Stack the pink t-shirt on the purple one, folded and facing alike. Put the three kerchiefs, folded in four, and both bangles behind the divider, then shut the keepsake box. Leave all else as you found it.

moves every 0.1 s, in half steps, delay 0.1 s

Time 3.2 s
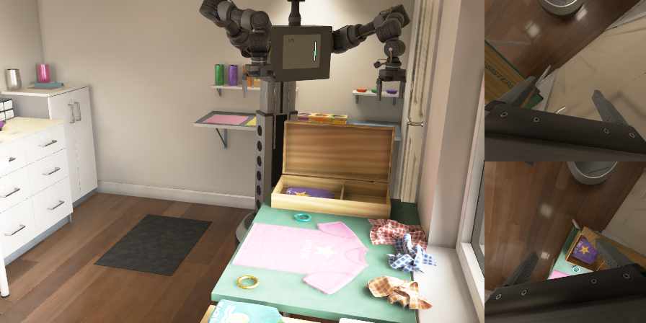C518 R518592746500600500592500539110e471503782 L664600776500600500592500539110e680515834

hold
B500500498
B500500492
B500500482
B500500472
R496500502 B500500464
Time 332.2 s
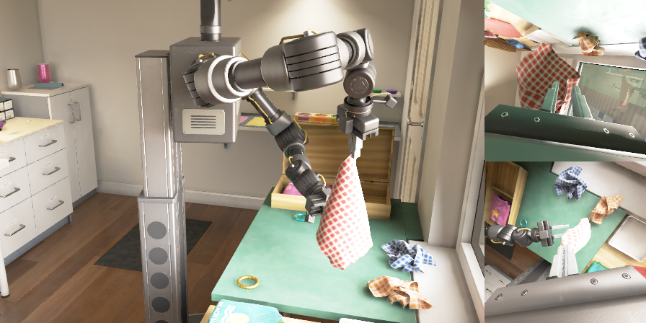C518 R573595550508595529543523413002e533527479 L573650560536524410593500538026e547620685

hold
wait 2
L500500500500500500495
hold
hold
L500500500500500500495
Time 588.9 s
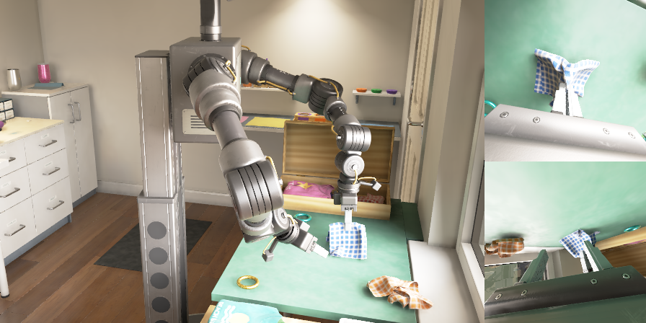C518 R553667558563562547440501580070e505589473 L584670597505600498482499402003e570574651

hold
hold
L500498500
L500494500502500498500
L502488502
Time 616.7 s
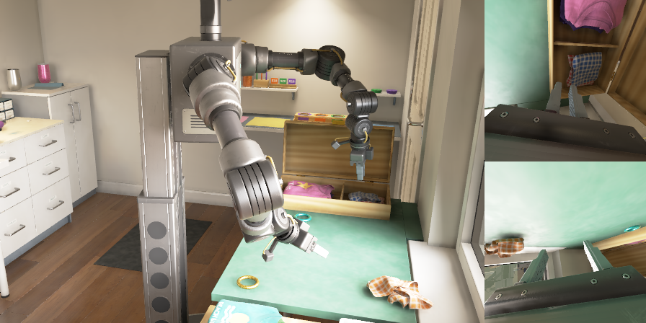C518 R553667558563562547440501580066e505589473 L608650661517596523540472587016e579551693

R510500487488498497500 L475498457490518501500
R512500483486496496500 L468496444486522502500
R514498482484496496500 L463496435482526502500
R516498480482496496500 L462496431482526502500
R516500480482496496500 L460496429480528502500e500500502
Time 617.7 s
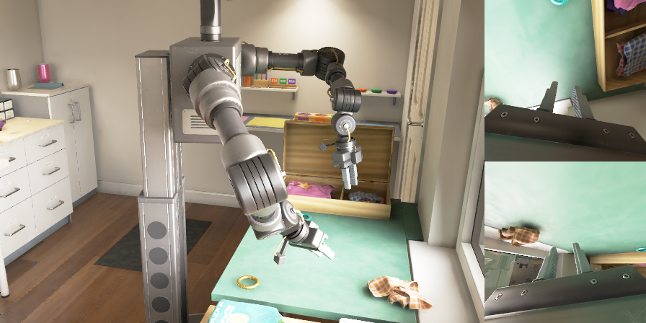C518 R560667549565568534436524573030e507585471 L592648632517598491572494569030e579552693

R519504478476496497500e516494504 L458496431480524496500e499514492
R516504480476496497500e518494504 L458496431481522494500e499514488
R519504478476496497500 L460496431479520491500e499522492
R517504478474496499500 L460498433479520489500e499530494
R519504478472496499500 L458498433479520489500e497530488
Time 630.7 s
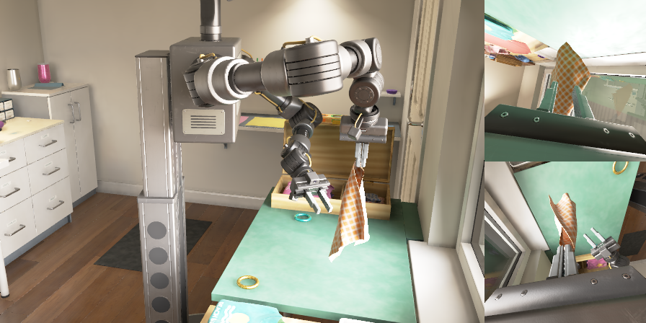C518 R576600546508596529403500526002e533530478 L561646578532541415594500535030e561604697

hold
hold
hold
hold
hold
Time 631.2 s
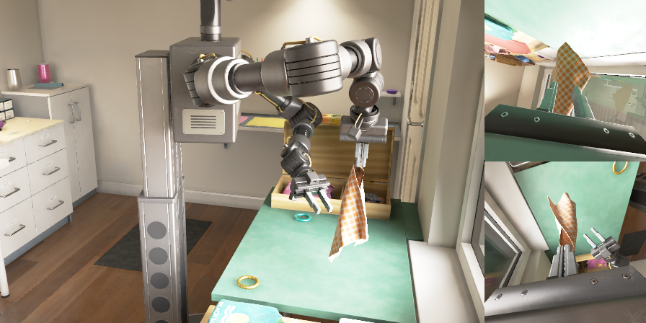C518 R576600546508596529403500526002e533530478 L561646578532541415594500535030e561604697

hold
hold
hold
hold
hold
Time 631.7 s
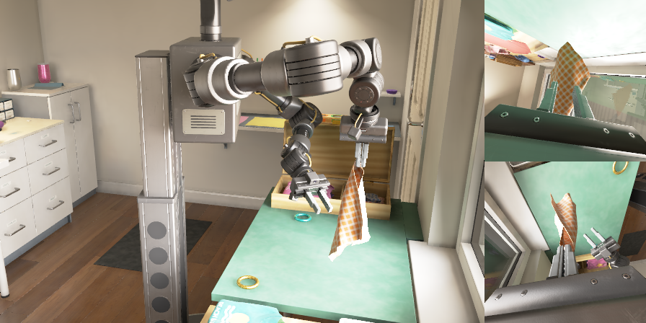C518 R576600546508596529403500526002e533530478 L561646578532541415594500535030e561604697

hold
hold
hold
hold
hold
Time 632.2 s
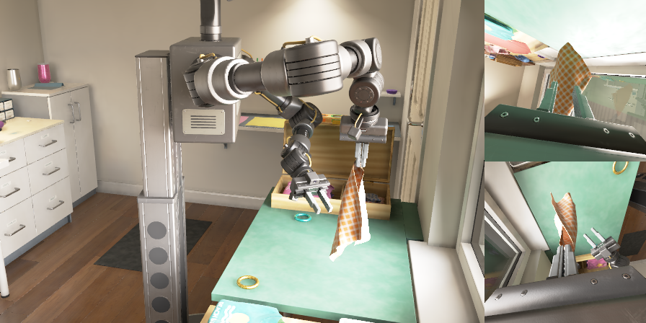C518 R576600546508596529403500526002e533530478 L561646578532541415594500535030e561604697

hold
hold
hold
hold
hold
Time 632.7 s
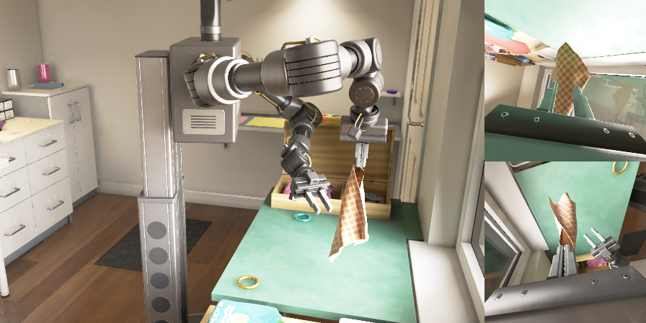C518 R576600546508596529403500526002e533530478 L561646578532541415594500535030e561604697

hold
hold
hold
hold
hold
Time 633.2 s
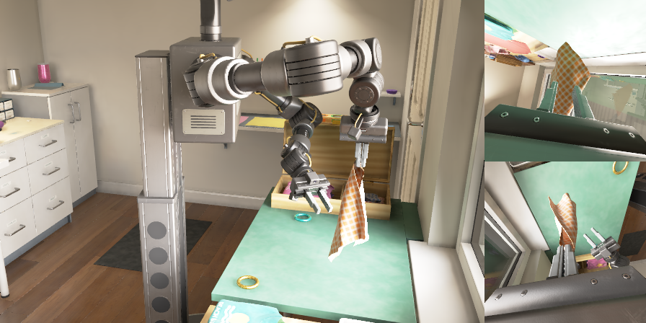C518 R576600546508596529403500526002e533530478 L561646578532541415594500535030e561604697

hold
hold
hold
hold
hold
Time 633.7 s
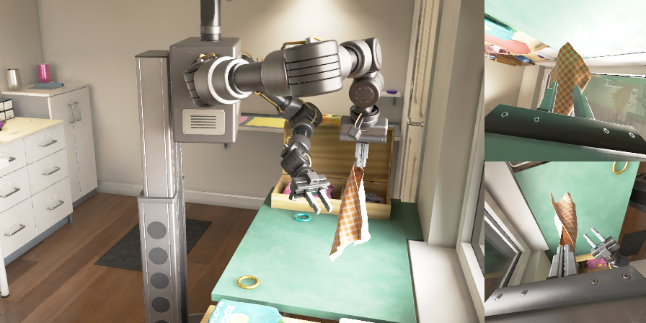C518 R576600546508596529403500526002e533530478 L561646578532541415594500535030e561604697

R500500500498500500500
R500500500496502502500
R498500500487502505500e520476520
R498502498479502508500e532458536
R500502498473504509500e540444551
R500502498469506510500e545440562
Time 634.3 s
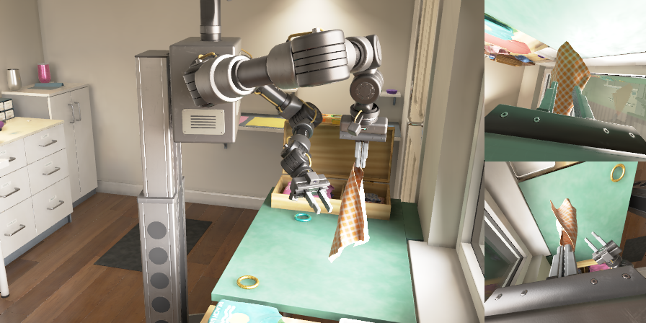C518 R576600545505598519404500527002e536526482 L561646577532541415594500535030e561604697

R498500498467506510500e548438574
R498502496465504510500e547440582
R499502494465504510500e544444588
R498500496466504512500e542450591
R498500498466504512500e539456595
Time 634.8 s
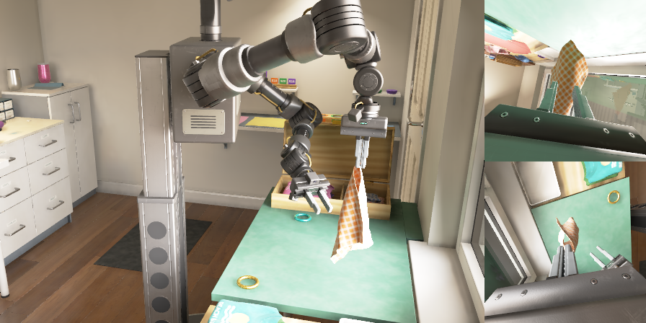C518 R576601544496599489405500532002e548511501 L561646578532541415594500535030e561604697

R498500498466506512500e537462599
R498500496466506512500e532468604
R498498496466504512500e530476606
R496500498468504512500e526484608
R498498498468504512500e524490607
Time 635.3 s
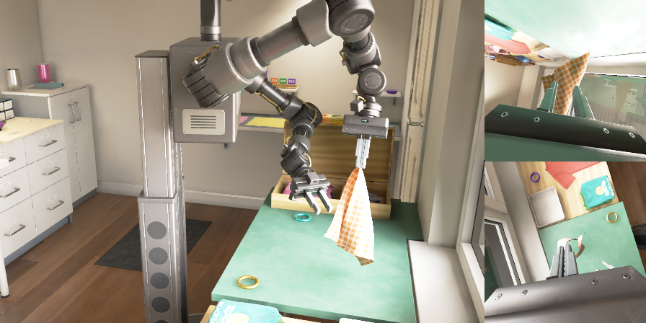C518 R576601543485591461407500536002e557502527 L561646578532541415594500535030e561604697

R498498498471504511500
R498498498475504509500e514506582
R498500498483502506500
R500498498492502503500e499494540
hold
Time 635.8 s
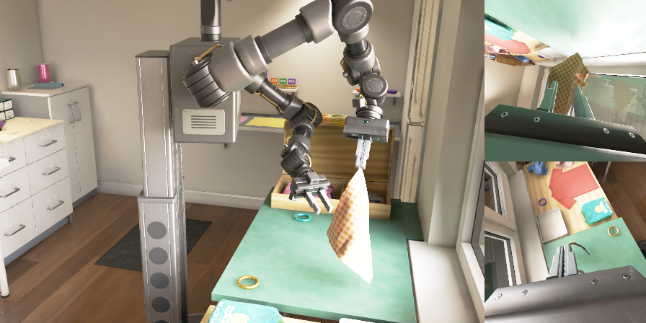C518 R575601543476579444408500539002e561502550 L561646578532541415594500535030e561604697

hold
hold
hold
hold
hold
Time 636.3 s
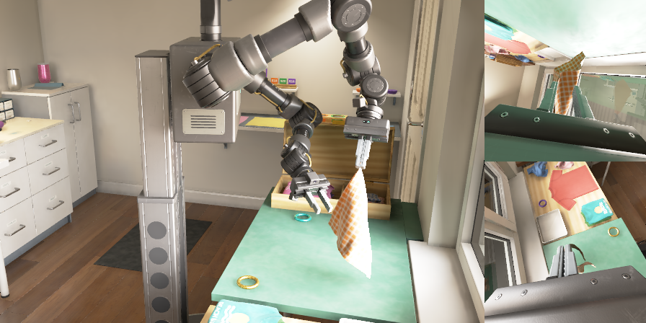C518 R575601543476579444408500539002e561501551 L561646578532541415594500535030e561604697

hold
hold
hold
hold
hold
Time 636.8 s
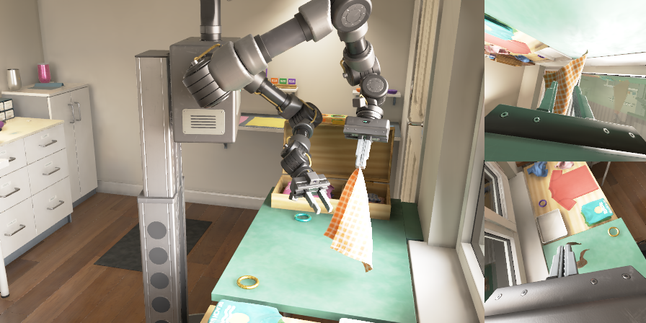C518 R575601543476579444408500539002e561501551 L561646578532541415594500535030e561604697

hold
hold
hold
hold
hold
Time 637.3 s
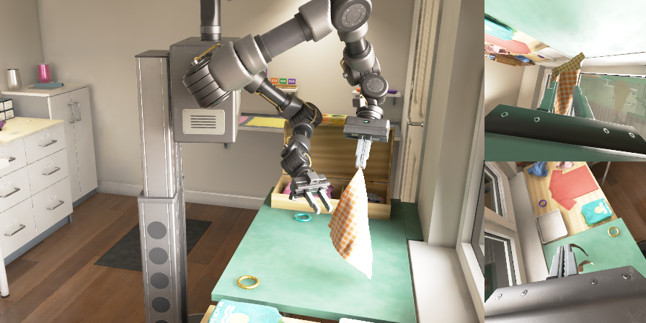C518 R575601543476579444408500539002e561501551 L561646578532541415594500535030e561604697

hold
hold
hold
hold
hold
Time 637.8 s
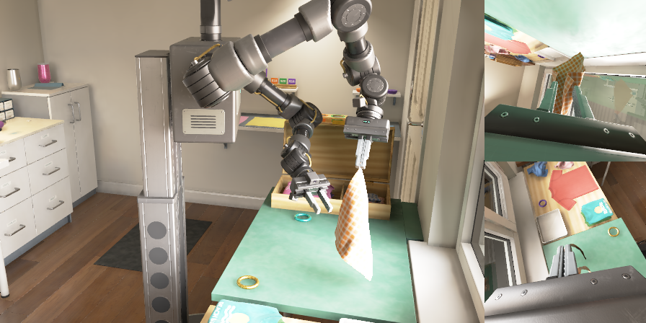C518 R575601543476579444408500539002e561501551 L561646578532541415594500535030e561604697

hold
hold
hold
hold
hold
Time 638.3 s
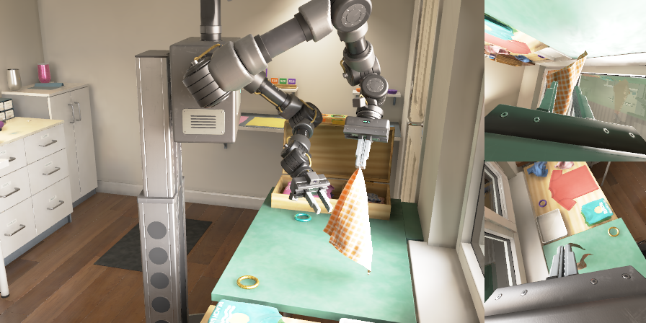C518 R575601543476579444408500539002e561501551 L561646578532541415594500535030e561604697

hold
hold
hold
hold
hold
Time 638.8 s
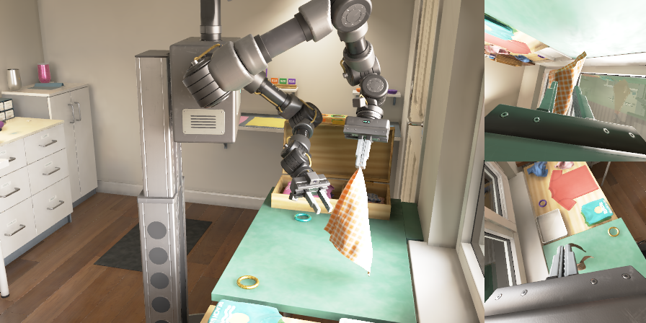C518 R575601543476579444408500539002e561501551 L561646578532541415594500535030e561604697

hold
hold
hold
hold
hold
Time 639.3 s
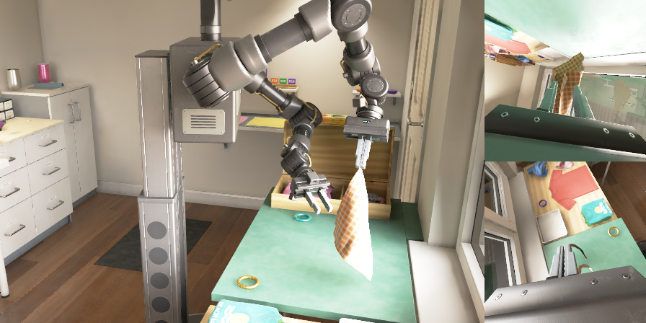C518 R575601543476579444408500539002e561501551 L561646578532541415594500535030e561604697

hold
hold
hold
hold
hold
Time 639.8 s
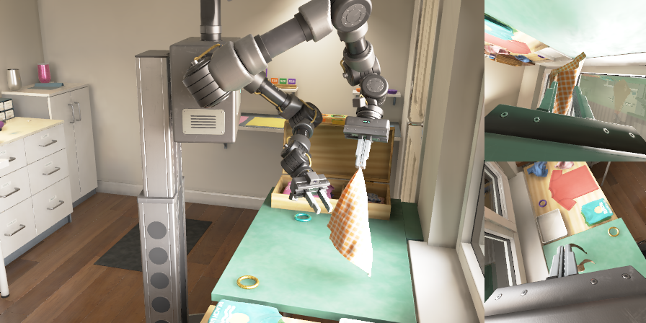C518 R575601543476579444408500539002e561501551 L561646578532541415594500535030e561604697

hold
hold
hold
hold
hold
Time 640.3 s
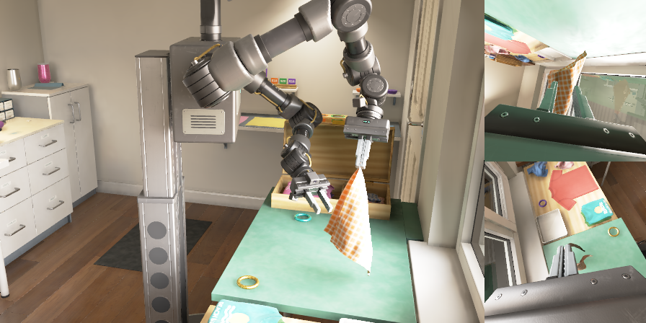C518 R575601543476579444408500539002e561501551 L561646578532541415594500535030e561604697

hold
hold
hold
hold
hold
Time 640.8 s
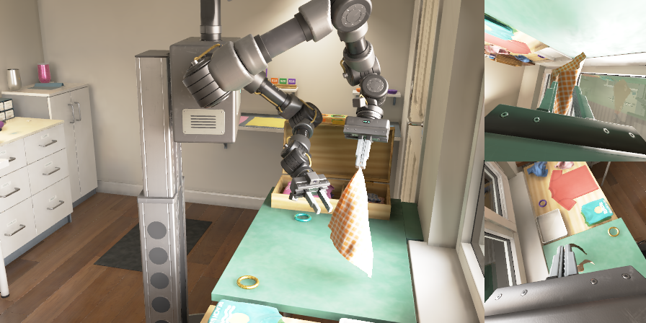C518 R575601543476579444408500539002e561501551 L561646578532541415594500535030e561604697

hold
hold
hold
hold
hold
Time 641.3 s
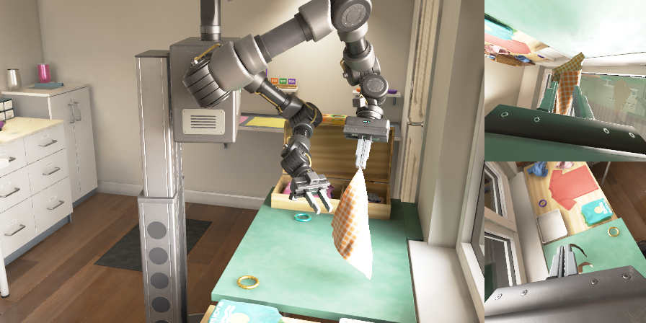C518 R575601543476579444408500539002e561501551 L561646578532541415594500535030e561604697

hold
hold
hold
hold
hold
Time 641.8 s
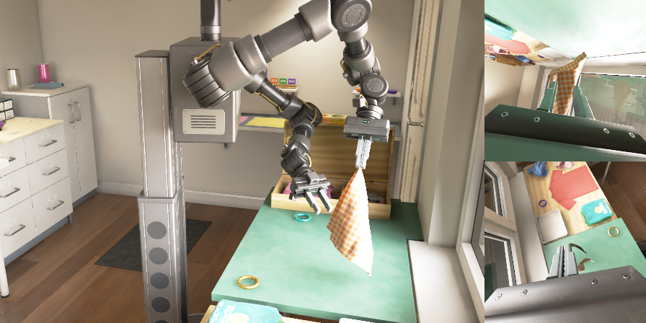C518 R575601543476579444408500539002e561501551 L561646578532541415594500535030e561604697

hold
hold
hold
hold
hold
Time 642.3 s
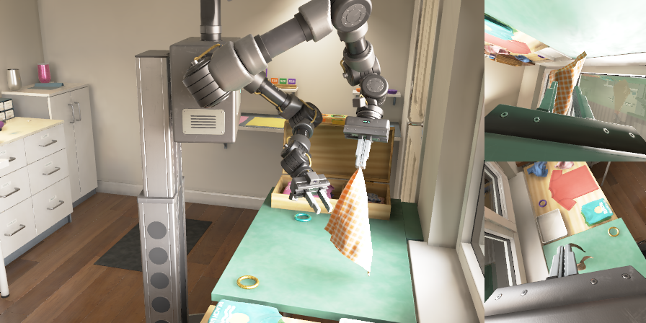C518 R575601543476579444408500539002e561501551 L561646578532541415594500535030e561604697

hold
hold
hold
hold
hold
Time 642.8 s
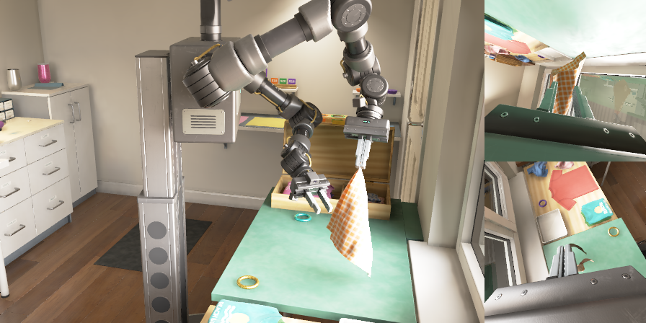C518 R575601543476579444408500539002e561501551 L561646578532541415594500535030e561604697

hold
hold
hold
hold
hold
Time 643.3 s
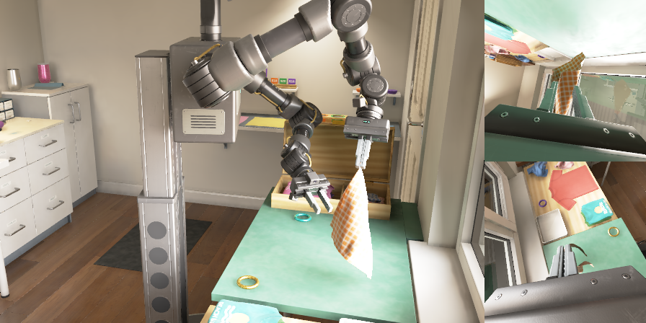C518 R575601543476579444408500539002e561501551 L561646578532541415594500535030e561604697

hold
hold
hold
hold
hold
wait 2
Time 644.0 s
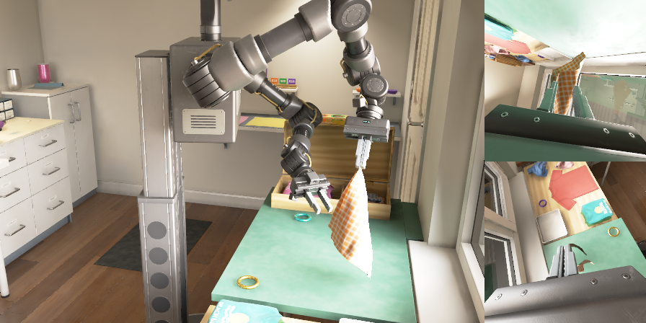C518 R575601543476579444408500539002e561501551 L561646578532541415594500535030e561604697

hold
hold
hold
hold
hold
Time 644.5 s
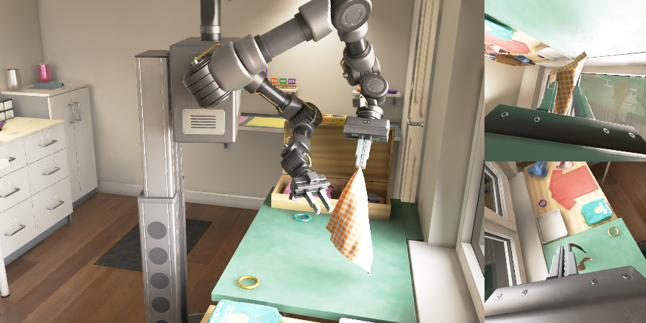C518 R575601543476579444408500539002e561501551 L561646578532541415594500535030e561604697

hold
hold
hold
hold
hold
hold
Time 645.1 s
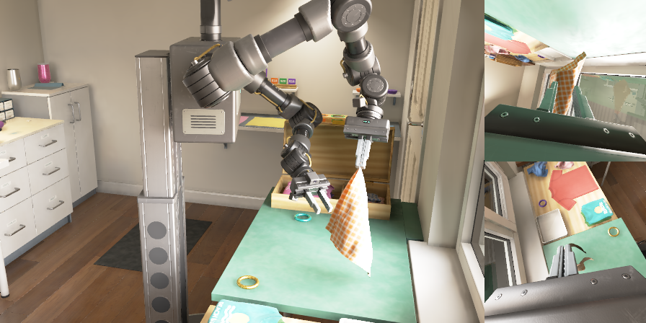C518 R575601543476579444408500539002e561501551 L561646578532541415594500535030e561604697

hold
hold
hold
hold
hold
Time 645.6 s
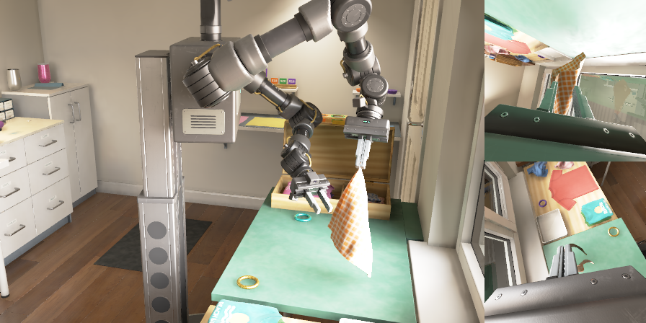C518 R575601543476579444408500539002e561501551 L561646578532541415594500535030e561604697

hold
hold
hold
L498500496500498500518
L497500492498496500500
L496504479494490497500
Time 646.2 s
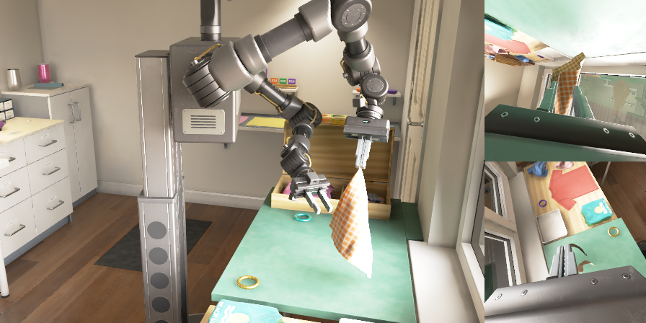C518 R575601543476579444408500539002e561501551 L561646577533541415593500536031e561604697

L494508469493484495500
L491508461491480495500
L491508457491478495500
L495508461492480497500e454546442
L498508466494484497500e464532447
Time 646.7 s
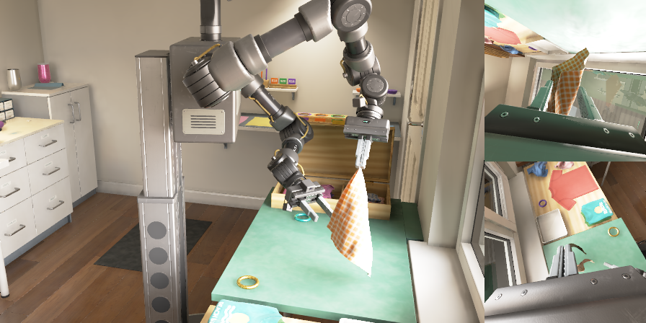C518 R575600543476579444408500539002e561501551 L560648568546534418587500549048e552616688

L505508472496490498500e480516461
L509508477
L514508480
L514506480
L512508481
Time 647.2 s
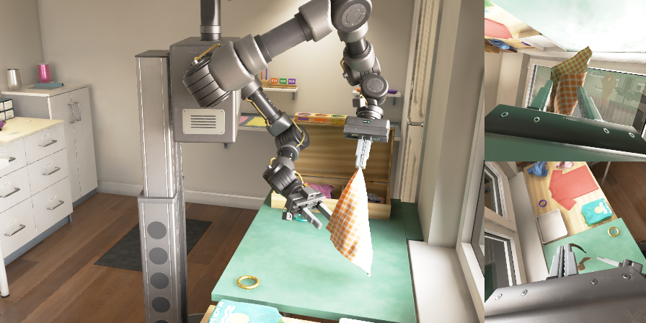C518 R575601543476579444408500539002e561501551 L562650562552531420584500554048e547620678

L508506485
L505504489
hold
L502500498
hold
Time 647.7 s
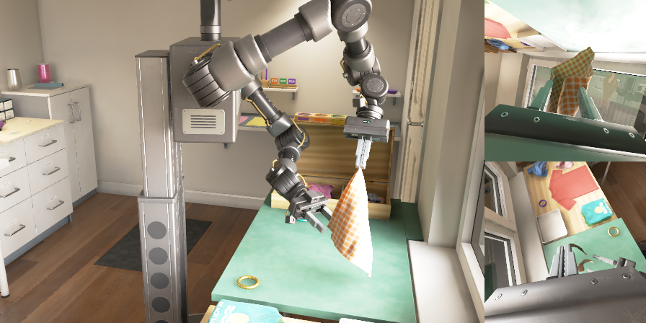C518 R575601543476579444408500539002e561501551 L563651559551531420584500554048e547620675

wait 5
L500500500500500500495
hold
L500500500500500500495
L500500500500500500495
hold
L500500500500500500495
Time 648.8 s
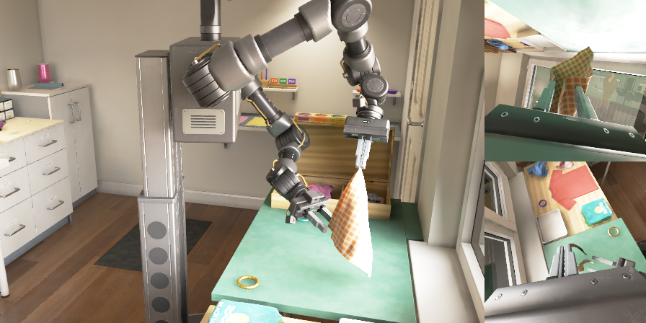C518 R575601543476579444408500539002e561501551 L564651559551531420584500554038e547620675

hold
L500500500500500500495
hold
L500500500500500500495
hold
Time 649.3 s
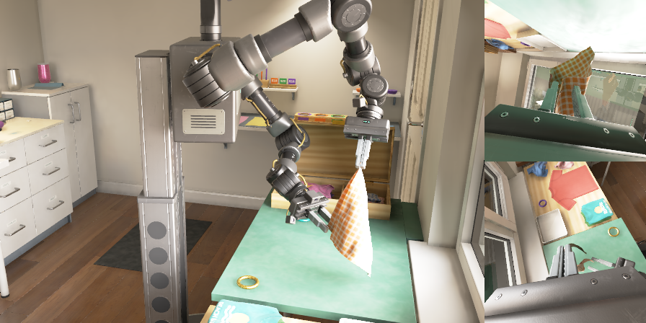C518 R575601543476579444408500539002e561501551 L564651559551531420584500554023e547620675

L500500500500500500495
hold
L498498500500500500495
hold
L500500502500500500497
